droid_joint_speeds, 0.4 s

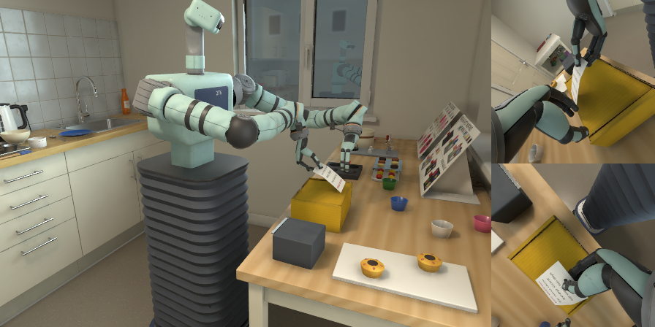R joints 79 12 -70 92 90 -111 -61, 452 92 167, 84 13 -53, -52 -8 -85, 0, tips 13 34 104, 18 44 105, 4 42 105. L joints 46 46 -28 87 114 -95 -17, 510 194 152, 0 0 -100, -21 98 0, 30, tips 13 -18 104, 18 -60 105, 3 -61 106. Torso joints 319. Base. Camera 844 -944 515, -53 80 -29, 84 55 -2

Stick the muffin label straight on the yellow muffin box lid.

[0.09, -0.09, -0.10, -0.13, 0.10, -0.13, -0.01, 1.00, 0.000, 0.000, 0.000, 0.000, 0.000, 0.000, 0.000, 0.000, 0.000, 0.01, -0.03, -0.02, 0.01, -0.03, 0.02, 0.02, 0.62, 0.000, 0.000, 0.000, 0.000, 0.000, 0.000, 0.000, 0.000, 0.000, 0.000, 0.000, 0.000, 0.000]
